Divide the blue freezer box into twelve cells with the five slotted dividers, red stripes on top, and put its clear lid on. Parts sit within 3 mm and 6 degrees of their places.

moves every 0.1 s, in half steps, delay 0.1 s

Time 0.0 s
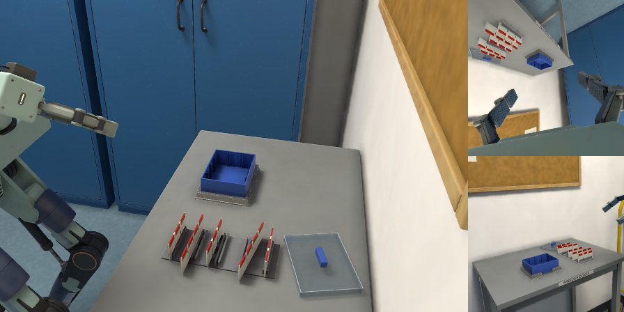C531 R440585426559559555424518562138e370494453

hold
B501498500
B504493500
B509486500
B513478500
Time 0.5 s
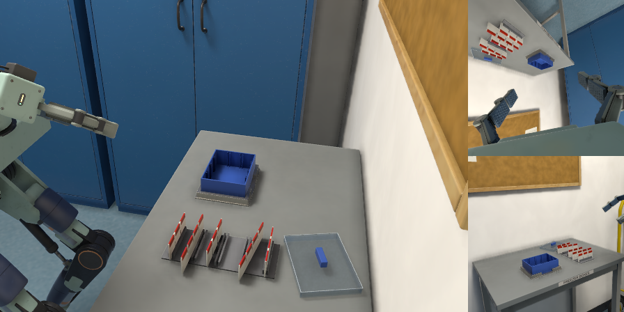C531 R441585424559559555424518562138e370494452

B517473500
B519469500
B520468500
B520467499
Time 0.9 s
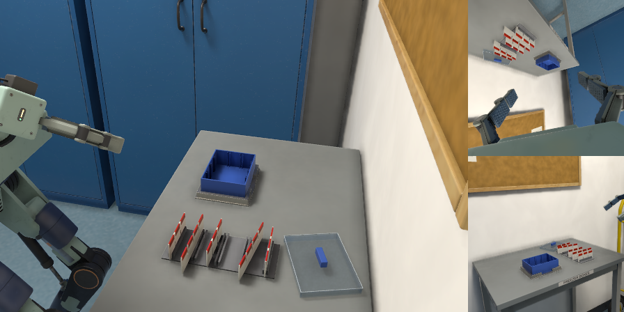C531 R447585410559559555424518562138e375494440

B519468499
B517471500
B515476500
B511482500
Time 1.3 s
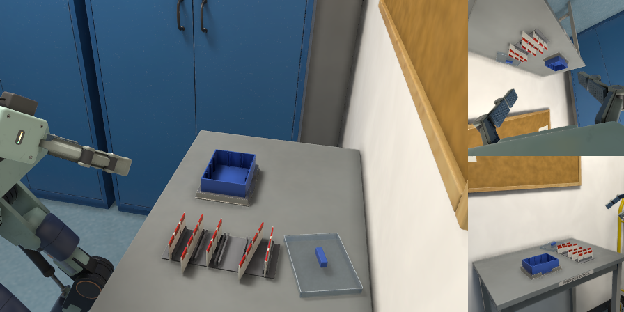C531 R452586397559559555424518562138e382494425

B507489500
hold
hold
hold
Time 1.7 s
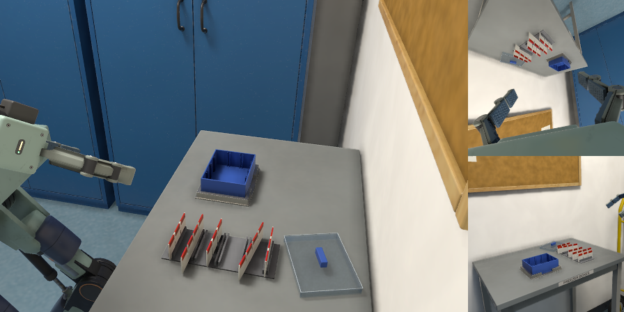C531 R455586391559559555424518562138e384494419

hold
hold
R514516508496494505460
R530534517492488509460
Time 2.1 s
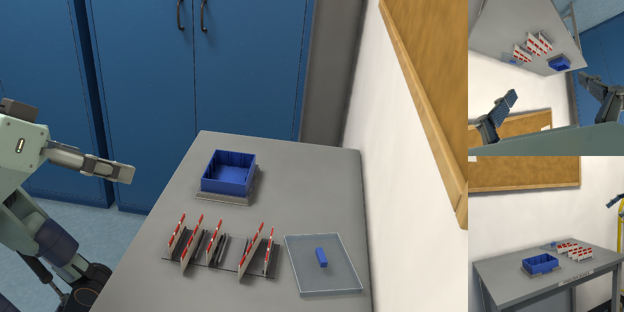C531 R454585391559559555424518562138e384494419

R551554526487484514460
R562568529483480519460
R568576535481476522460
R571578536481476522460
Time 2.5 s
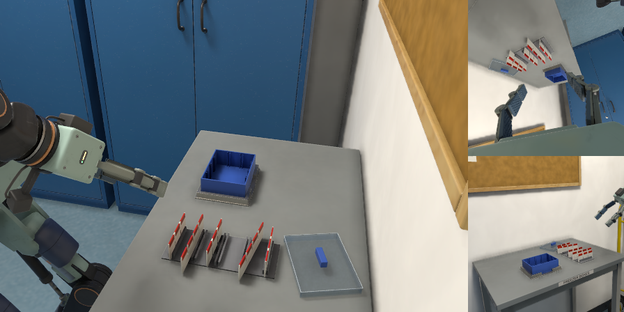C531 R466599398543571556414514549092e392497416

R569576537480476521460
R568576535481476520460
R562578532482478517468
R551578526485484513500
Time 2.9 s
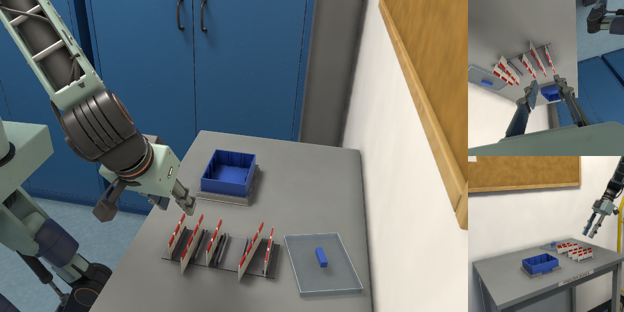C531 R481616406520584551405504530034e409504414

R530566517489490509500
R514550508496496505500
R503526501498500501500
R502508499
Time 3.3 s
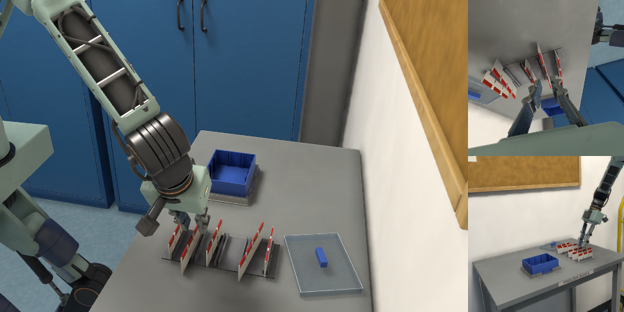C531 R487629409511588547403500523024e421512414

R500500500
hold
hold
R497504499
R492510498
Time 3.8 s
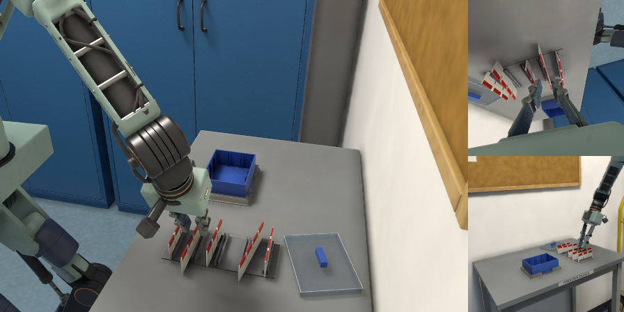C531 R487629409511588546403500523024e422513414

R492518498499500498500
R495524498
R497524499
R499520498
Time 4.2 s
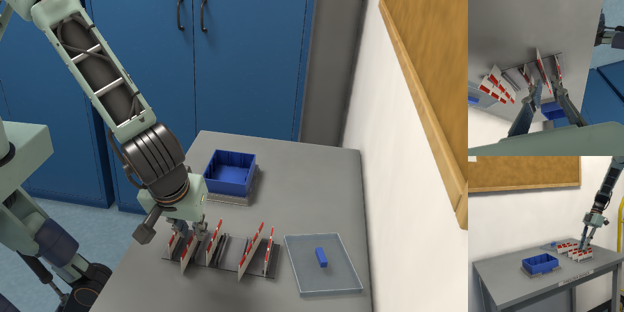C531 R486633409512588546403501523024e422513413

R500510500
hold
hold
hold
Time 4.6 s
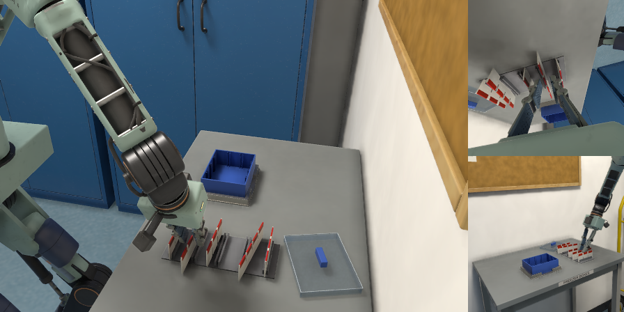C531 R486635408512588546403501523024e423515412

R500500500500500500476
hold
hold
hold
hold
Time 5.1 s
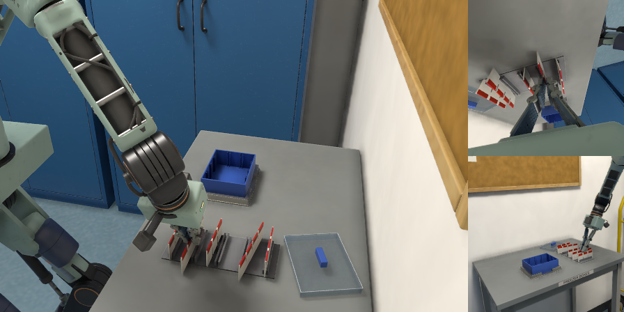C531 R486635408512588546403501523002e423515412

hold
hold
hold
R500488500
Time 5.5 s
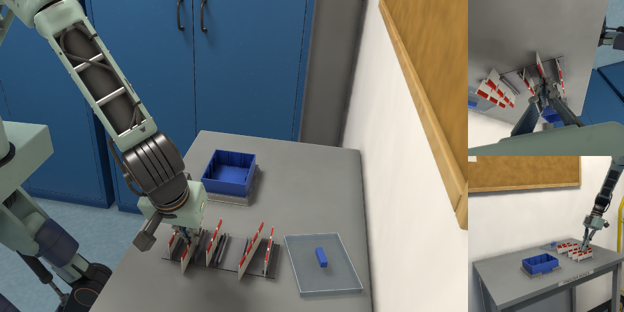C531 R486635408512588546403501523001e423515412

R500466500
R502446508
R506432519
R515438542
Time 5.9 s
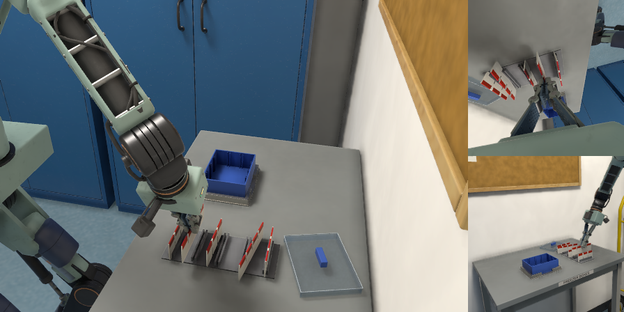C531 R486627410512588546403501523001e420512414

R525462569498500501500
R532484590497498502500
R536490601
R536492601498500501500
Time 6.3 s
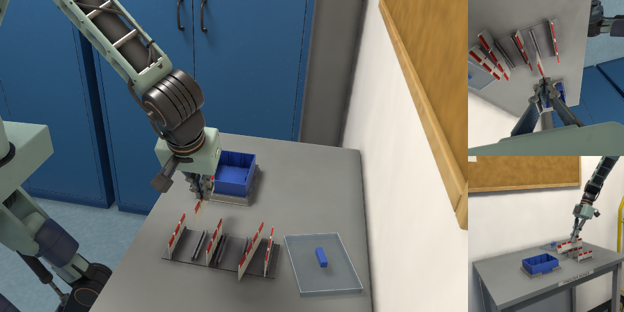C531 R491619423511589545403501523001e418507423

R538492600497500499500
R539494602497498499500
R537494603497498499500
R535496599498500501500
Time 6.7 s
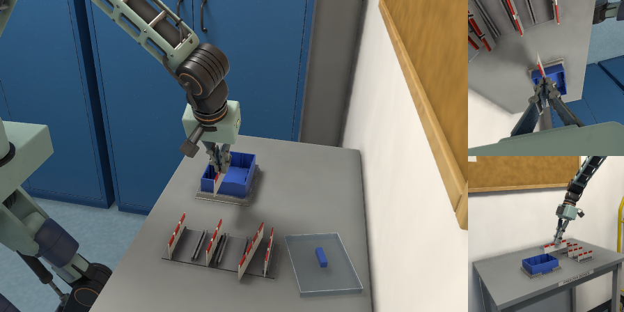C531 R500618448510590543402500521001e421506432

R534500593497500499500
R529508576
R517514550500500500500
R509512525
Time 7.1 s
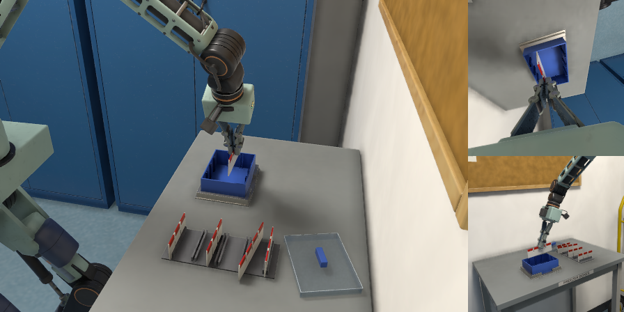C531 R506619467509591541402501521001e425508440

hold
R501502502
hold
hold
R499502498
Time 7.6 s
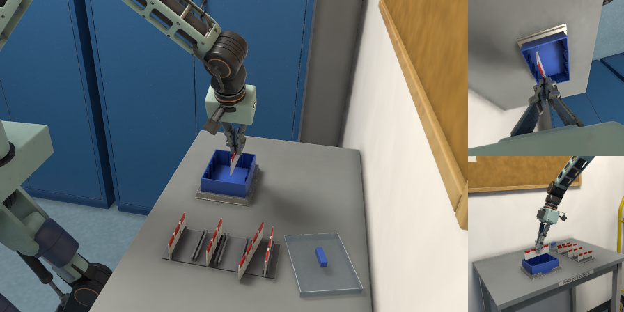C531 R507620469509591541402500521001e426510441

R498504497
R498506497497500499500
R499508498
R500508500
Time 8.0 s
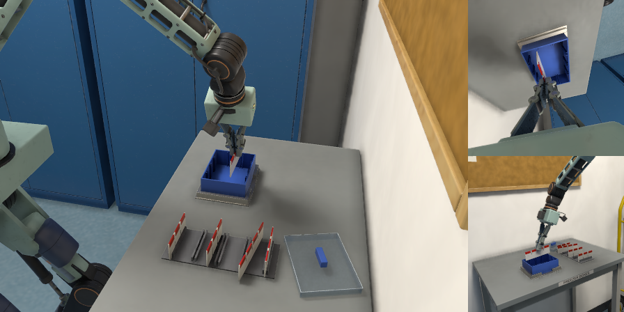C531 R507621469510591540402501521001e426510442

R500508500
R501508502
R500508504
R500508504503500501500
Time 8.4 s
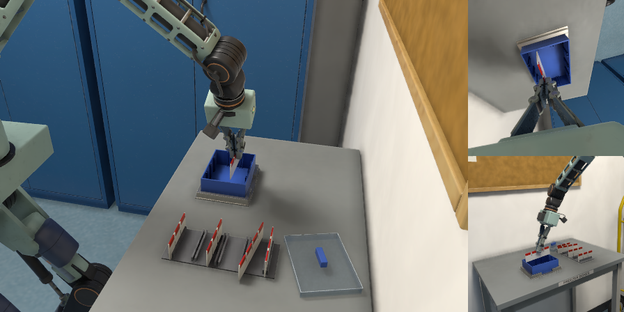C531 R507623469510591540402501521001e427510442

R500508500506500499500
R500510496508500498500
R500510496508500498500
R500510496506500499500
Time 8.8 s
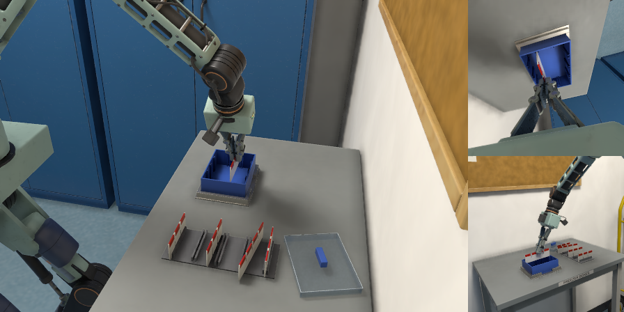C531 R507625469510589544402501521001e428511440

R498510497504500500500
R499510498
R499510498
R500510500
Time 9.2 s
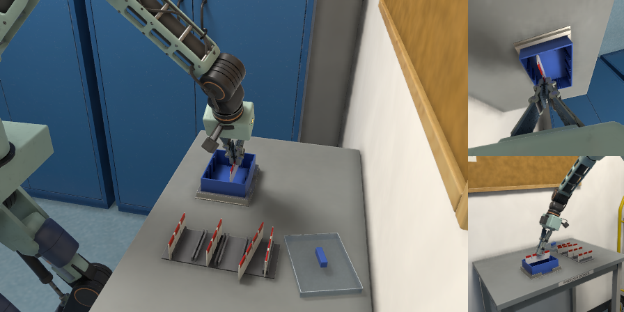C531 R507627468511588547402501521001e429512437

R500510500
R500510500
R500510500
R500510500
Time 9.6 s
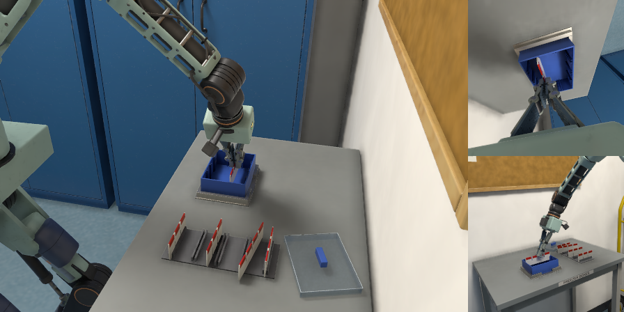C531 R507629468511588546402501521001e430513437

R500510500
R500510500
R500510500
R500510500
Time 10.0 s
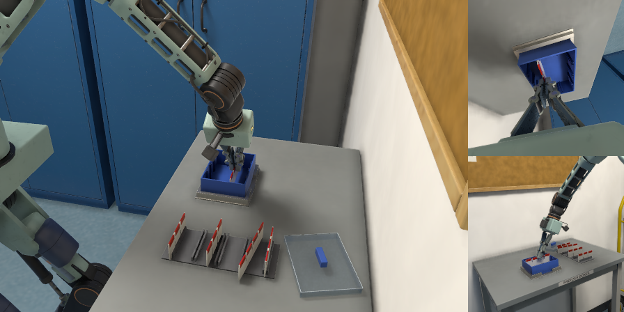C531 R507631468511588546402501521001e431514437

R500510500
R500510500
R500510500
R500508500
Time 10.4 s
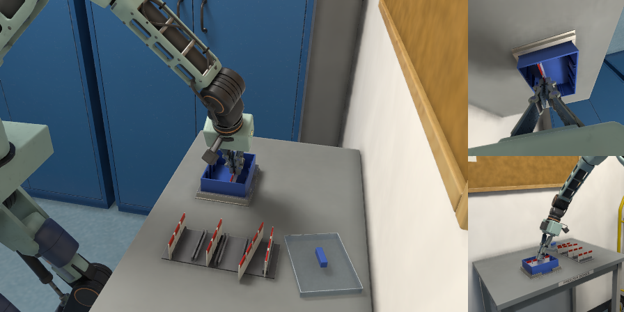C531 R507634468511588547402500521001e432515437

R500506500
hold
R500502500
hold
R500502500500500500510
R500502500500500500508
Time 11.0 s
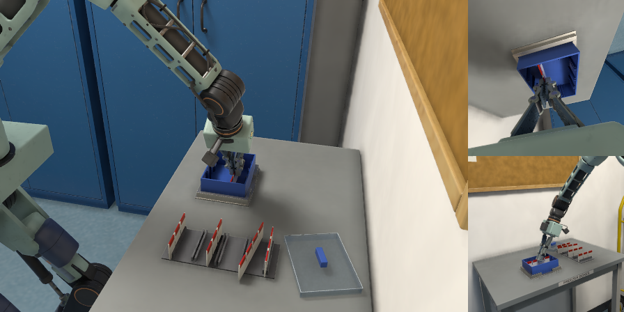C531 R507634468511588546402501521001e433516437

hold
hold
R500496500
R500480500
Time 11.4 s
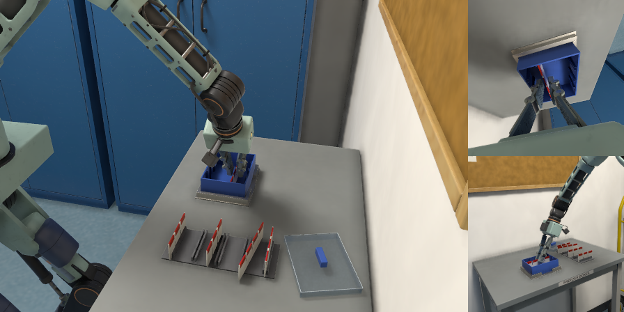C531 R507635468511588547402501521014e433516436

R502462495
R502450476500502500500
R504454454500504500500
R509470426500506500500
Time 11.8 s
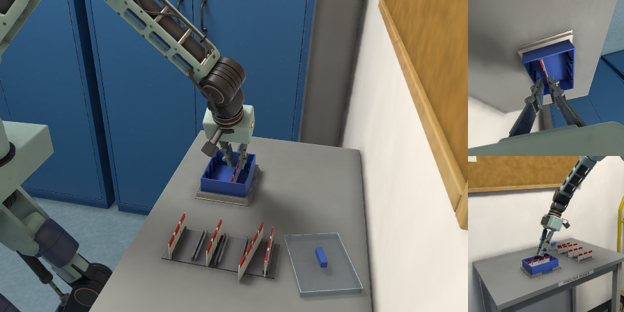C531 R507626465511588546403501522014e429513437

R510490407501506502500
R512498395503508501500
R512500395502508499500
R513500396500508500500
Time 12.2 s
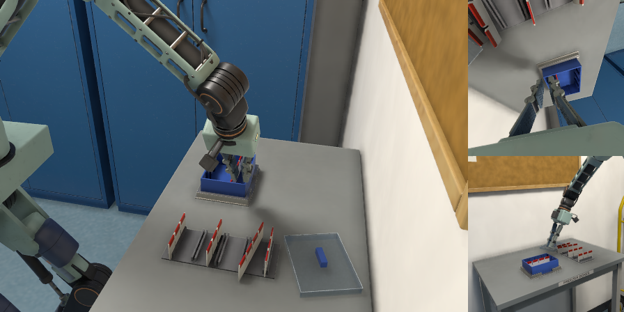C531 R510624444514587546404500528014e429513429

R512500395500508500500
R512502395500508500500
R512502395500508500500
R510508405500508500500
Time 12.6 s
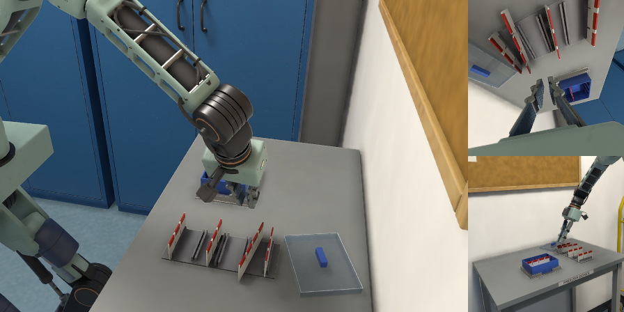C531 R513624421516587546406500533014e431518420

R509514414500508500500
R507520443
R504524470
R502516487499502498500
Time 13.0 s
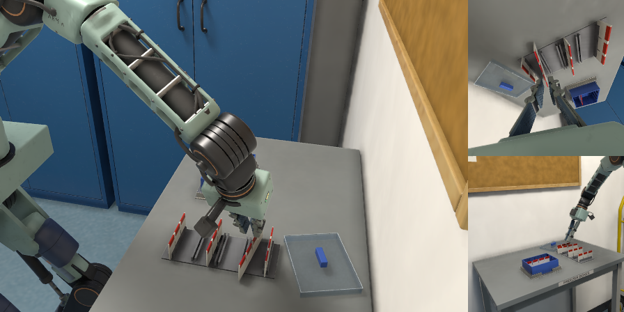C531 R514626406518587546407500537014e433525412

hold
hold
hold
hold
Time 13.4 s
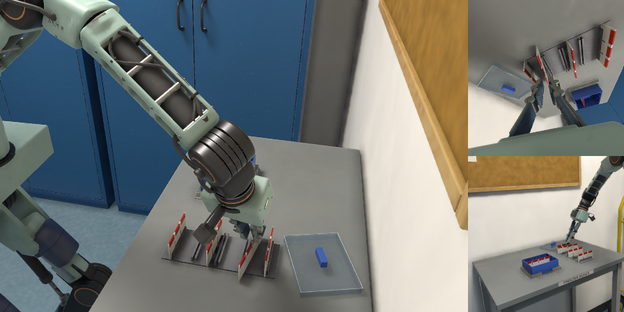C531 R514628404519587545407501538014e434526411

hold
R501514502
R501528502
R500534500
R500530500
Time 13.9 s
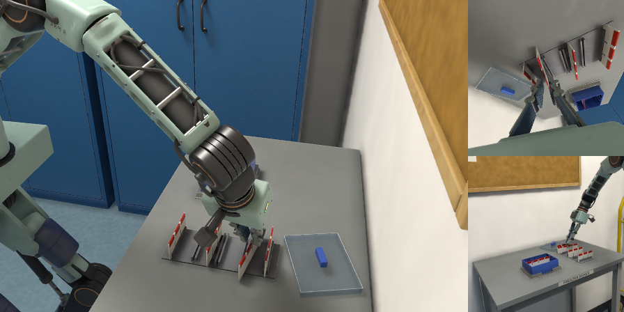C531 R515630404519587545407501538014e434527410

R500518500
R500506500
hold
hold
